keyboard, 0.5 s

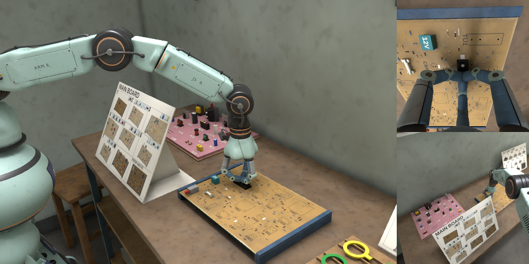R 73 581 945, -2 100 1, 100 2 5, 0, tips 0 -8 133, 6 3 134, -6 3 134. Base. Camera 626, -4 40 92, 100 9 0

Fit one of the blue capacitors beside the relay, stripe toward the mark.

> r27 thumb 0 -1 0 index 1 0 0
